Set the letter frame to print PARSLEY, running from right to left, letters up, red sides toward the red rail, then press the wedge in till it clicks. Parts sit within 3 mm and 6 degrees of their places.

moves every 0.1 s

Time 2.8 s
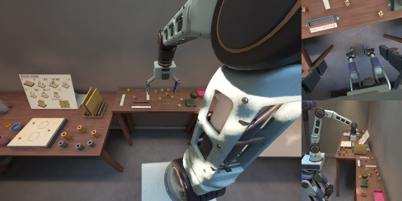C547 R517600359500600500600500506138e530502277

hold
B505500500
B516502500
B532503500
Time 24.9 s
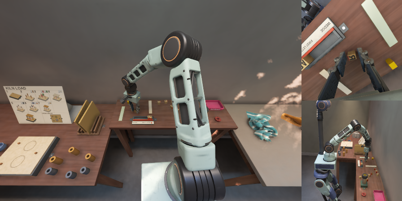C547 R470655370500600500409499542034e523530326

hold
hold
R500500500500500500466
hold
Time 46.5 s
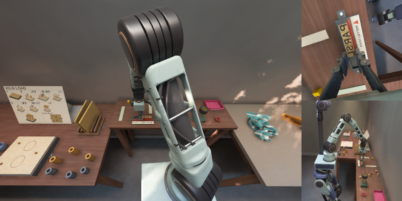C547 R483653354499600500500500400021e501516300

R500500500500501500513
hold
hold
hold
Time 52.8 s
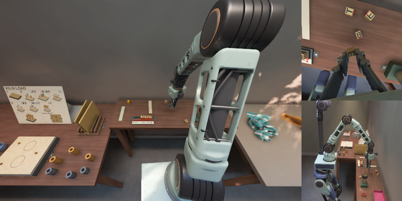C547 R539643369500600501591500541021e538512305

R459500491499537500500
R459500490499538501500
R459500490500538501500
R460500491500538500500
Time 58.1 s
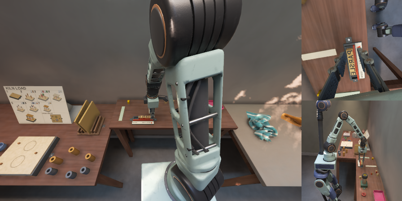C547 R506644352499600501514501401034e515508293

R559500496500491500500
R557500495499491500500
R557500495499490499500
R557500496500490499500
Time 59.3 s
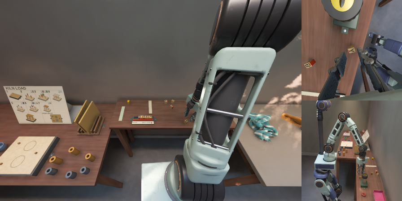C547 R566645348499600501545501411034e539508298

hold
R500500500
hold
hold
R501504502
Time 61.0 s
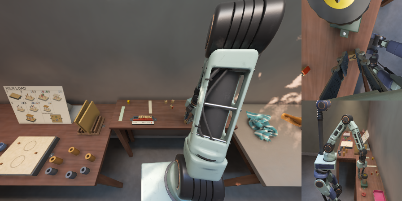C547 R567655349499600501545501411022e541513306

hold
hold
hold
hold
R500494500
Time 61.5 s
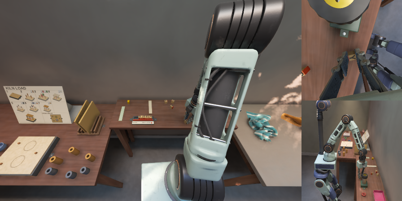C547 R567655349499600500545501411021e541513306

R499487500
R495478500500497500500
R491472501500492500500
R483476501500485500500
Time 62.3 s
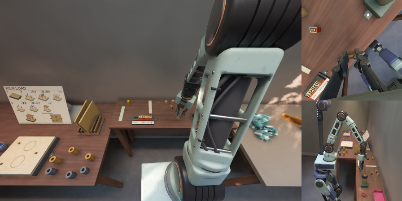C547 R548643350500600501584501446021e535506293

R455500502500464500500
R456500504500464501500
R455500504500463501500
R455500503500464500500
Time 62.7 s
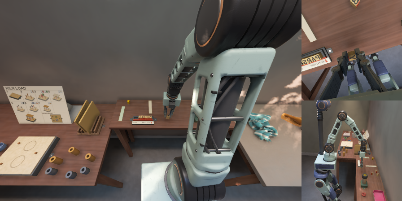C547 R528643351500600501600500499021e531506293

R455500503500464500500
R455500503500464501500
R455501503500464501500
R456501503500464500500
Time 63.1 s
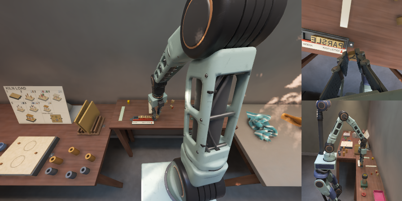C547 R508643352500600500586500551021e527507295

R456500503500464500500
R455500503500463501500
R456500503500464501500
R457500503500465501500
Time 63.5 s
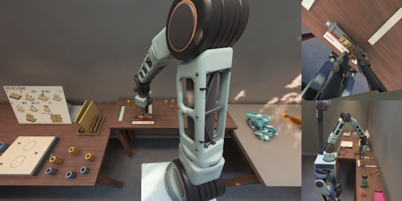C547 R489643353500600500545500589021e522510300

R458500503500467500500
R464500503500471500500
R471500503500477501500
R481501502501485501500
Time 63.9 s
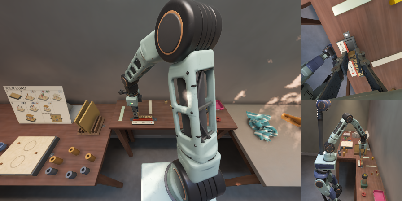C547 R474643354500600500506500600021e518514305

R489503500501491501500
R495508500
R499512500
R501512500
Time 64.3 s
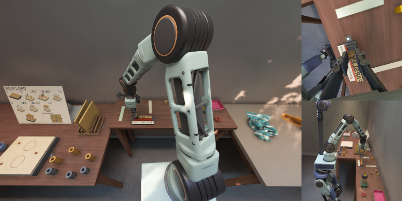C547 R472647354499600501501499600021e516515307

R501508500500500500500
R500504500
R500502500
hold
hold
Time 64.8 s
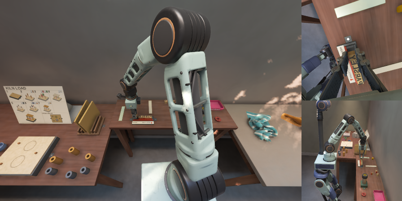C547 R472648354499600501501499600021e516516309

R501501499
R502504499
R504506499
R504508500
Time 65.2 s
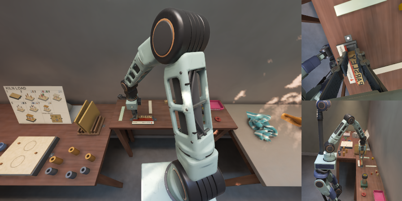C547 R473650354499600501501499600021e516517309

R503508500
R503507500
R502504500
R502502500
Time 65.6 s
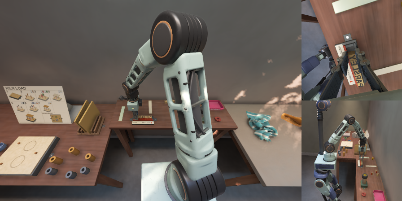C547 R474653354499600501501499600021e515518310

hold
hold
hold
R500500500500500500513
hold
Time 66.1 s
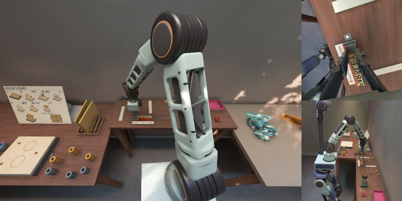C547 R475653354499600501501499600022e516518310

hold
hold
R500497500
R500491500
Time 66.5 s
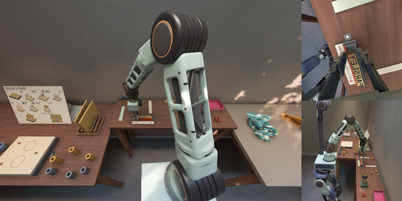C547 R475652354499600501501499600034e516517310

R499483502
R497478506
R492481515
R486490525499499500500
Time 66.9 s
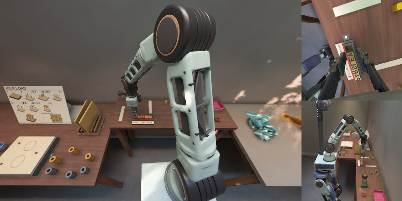C547 R473644357499600501501499600034e517516308

R480497536
R475500545500499500500
R472501551501498500500
R472501554
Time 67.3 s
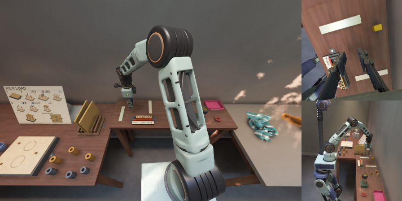C547 R463643375499600500499500600034e512526320

R474501550501499500500
R477502542501499500500
R482503531
R488505521
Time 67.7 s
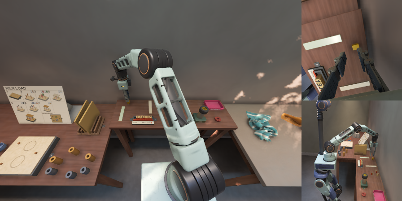C547 R453644393500600499497501600034e504542330

R494505512501499501500
hold
R500500501501500500500
R500500500
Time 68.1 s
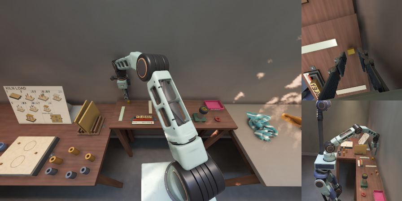C547 R451646397499600500497500600034e503545332

hold
R500503499
R500506497
R500512497
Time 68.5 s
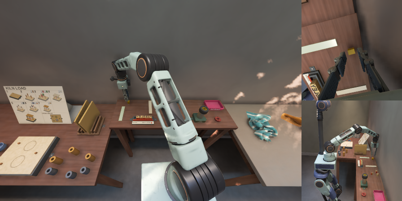C547 R451647396500600500497500600034e502545332

R499519499
R500521500
R500516500
R501509500
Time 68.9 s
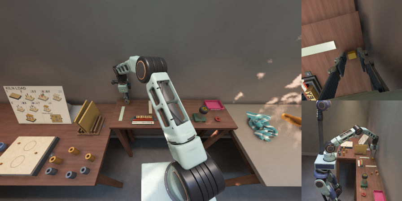C547 R451655396500600500497500600034e502548333

hold
hold
R500499500500501500466
hold
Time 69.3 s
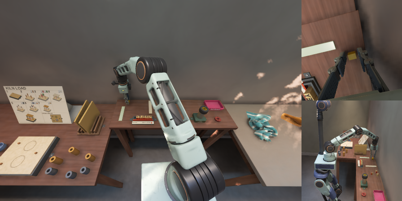C547 R451656396500600500497500600033e501549333

hold
hold
hold
hold
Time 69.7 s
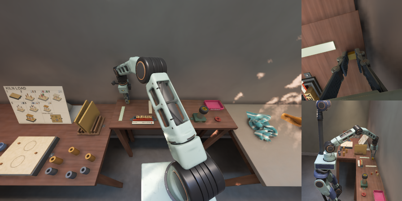C547 R451655396500600500497500600021e501549333

hold
hold
R500495500
R500488499
R502478495
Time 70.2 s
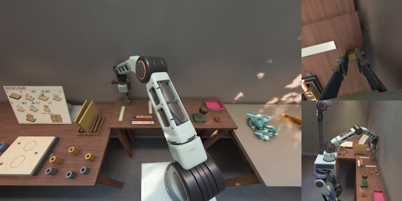C547 R451653396500600500497499600021e502547332

R505473489499500500500
R509476479497500500500
R513485469496501500500
R518493459496501500500
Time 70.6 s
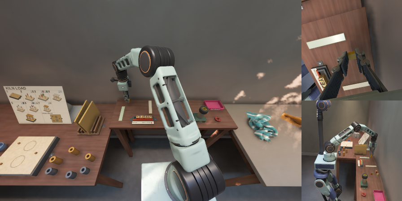C547 R455644387499600498498502600021e506536327

R521497451495501500500
R522499448494501500500
R522500450493501499500
R518502457494501499500
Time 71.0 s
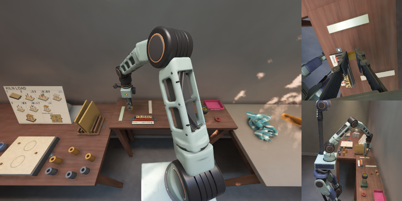C547 R464643366499600491499509600021e514524318

R514503467496501500500
R509508479497501500500
R505512488
R502512495
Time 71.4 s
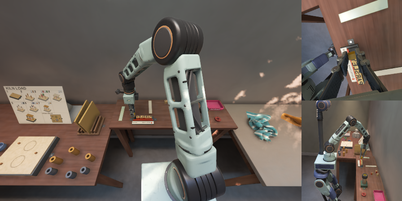C547 R469646355499599487501513599021e516521315

R500509498
R500504500
hold
hold
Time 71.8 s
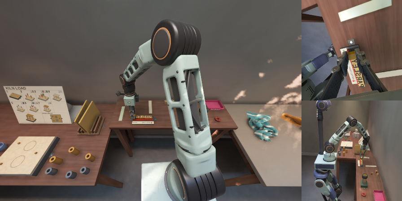C547 R469648355499599487501513599021e516522316

R502502501
R503504501
R503505500
R502504500
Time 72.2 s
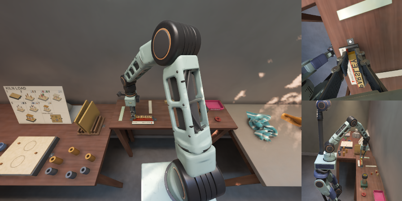C547 R470650355499599487501513599021e516522316

R502502501
R501501502
R500502502
R500504501
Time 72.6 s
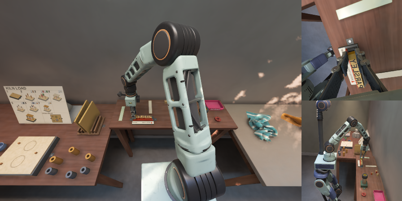C547 R470651356499599486501514599021e516523317

R500504501500500500500
hold
hold
hold
R500501500503500500500
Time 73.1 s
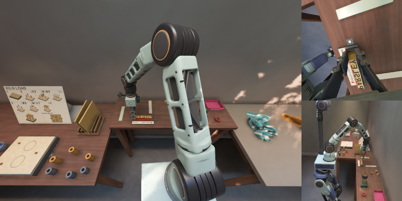C547 R470651355499599486501514599021e516523318

R500501499506500500500
R500501499507500500500
R500502499507500500500
R500503499506500500500
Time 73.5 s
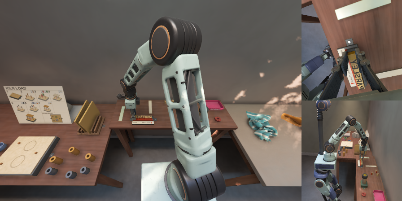C547 R470652355499600496501504600021e514520313

R500504499505500500500
R500506499
R500507500
R500510500
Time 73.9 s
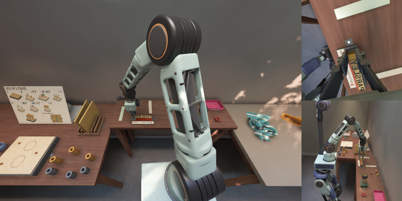C547 R470653355499600501501499600021e513519312

R500512500
R500513500
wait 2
R500515500
R500516500
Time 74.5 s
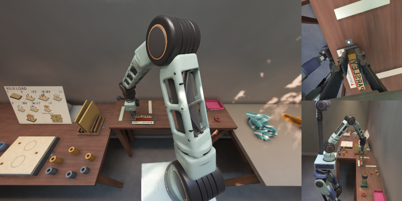C547 R470653355499600501501499600021e512519313

R500518500
R500519500
hold
hold
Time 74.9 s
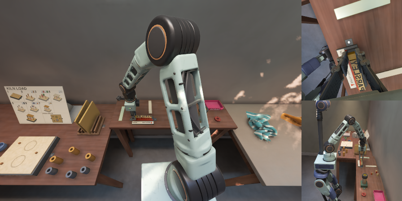C547 R470653355499600501501499600021e512519313

R500513500
R500509500
R500504500
R500500500
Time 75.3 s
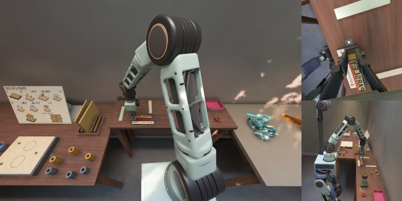C547 R470653354499600501501499600021e513519311

R500499500
hold
hold
R500499500500500500513
hold
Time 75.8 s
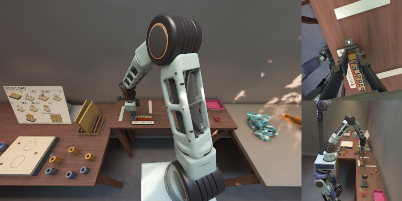C547 R470653354499600501501499600024e513519311

hold
R500500500
R500496500499500500540
R500490500499500500540
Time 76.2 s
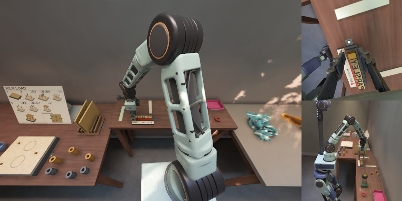C547 R471651354499600500501500600045e514518311

R500479500500500500540
R499467500500500500540
R500457500500500499540
R500453500500500499540
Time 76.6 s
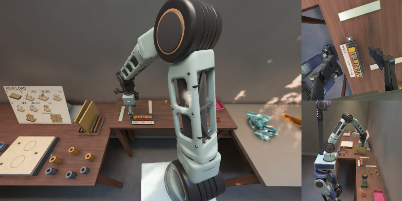C547 R470636354500600501501499600101e517513304

R500452500500500500540
R500454500500500500530
R500463500
R500475500
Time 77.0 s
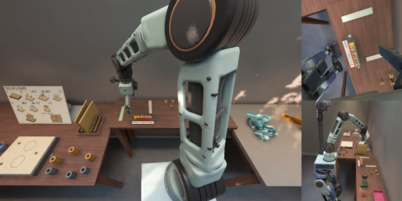C547 R470618354499600501501499600138e521508294

R500486500499500500500
hold
hold
hold
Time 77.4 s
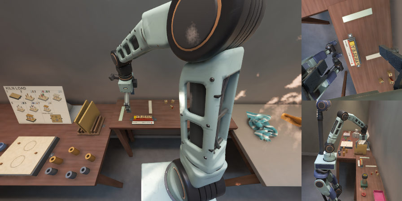C547 R470615354499600500501500600138e522507293

hold
hold
hold
hold
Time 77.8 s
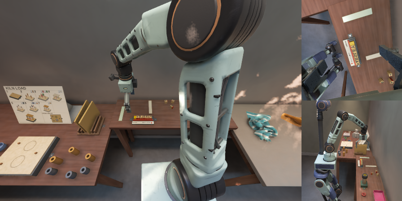C547 R470615354499600500501500600138e522507293

hold
hold
hold
hold
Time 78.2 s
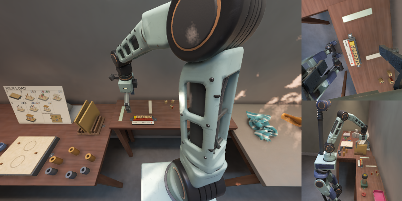C547 R470615354499600500501500600138e522507293

done
